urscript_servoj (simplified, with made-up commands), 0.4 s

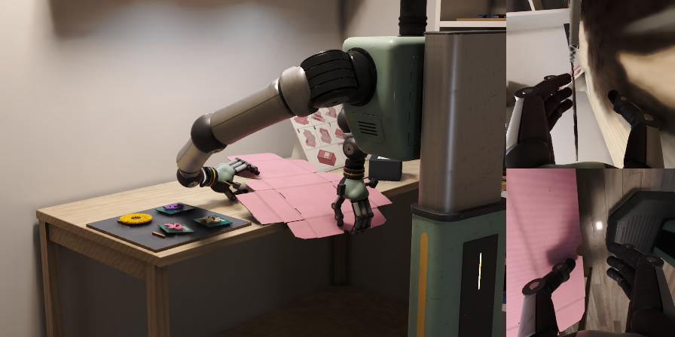R joints 96 14 -129 125 -56 -21 7, 352 -81 -25, 9 1 -100, -99 -11 -9, 48, tips 0 -33 145, 23 33 146, 0 33 146, -23 33 146. L joints 63 28 -88 49 -18 54 37, 693 48 59, 15 -96 -24, 16 26 -95, 55, tips 0 37 145, 23 -37 146, 0 -36 146, -23 -36 146. Torso joints 696. Base. Camera -1130 1235 563, 81 -54 -21, -55 -83 -1
right: servoj([1.6707, 0.2525, -2.2461, 2.1778, -0.9787, -0.3622, 0.1288])
right: rq_move(157)
right: set_thumb([0.000, -0.033, 0.145])
right: set_index([0.023, 0.033, 0.146])
right: set_middle([0.000, 0.033, 0.146])
right: set_ring([-0.023, 0.033, 0.146])
left: servoj([1.0971, 0.4830, -1.5304, 0.8483, -0.3161, 0.9401, 0.6467])
left: rq_move(143)
left: set_thumb([0.000, 0.037, 0.145])
left: set_index([0.023, -0.037, 0.146])
left: set_middle([0.000, -0.036, 0.146])
left: set_ring([-0.023, -0.036, 0.146])
set_torso([0.696])
set_base([0.000, 0.000, 0.0000])

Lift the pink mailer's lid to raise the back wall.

right: servoj([1.6930, 0.2648, -2.2339, 2.1914, -0.9903, -0.3384, 0.1348])
right: rq_move(144)
right: set_thumb([0.000, -0.039, 0.146])
right: set_index([0.023, 0.034, 0.146])
right: set_middle([0.000, 0.034, 0.146])
right: set_ring([-0.023, 0.034, 0.146])
left: servoj([1.0824, 0.5104, -1.5233, 0.9012, -0.2703, 0.9068, 0.5834])
left: rq_move(159)
left: set_thumb([0.000, 0.029, 0.145])
left: set_index([0.023, -0.036, 0.147])
left: set_middle([0.000, -0.036, 0.147])
left: set_ring([-0.023, -0.036, 0.147])
set_base([0.000, 0.000, 0.0003])
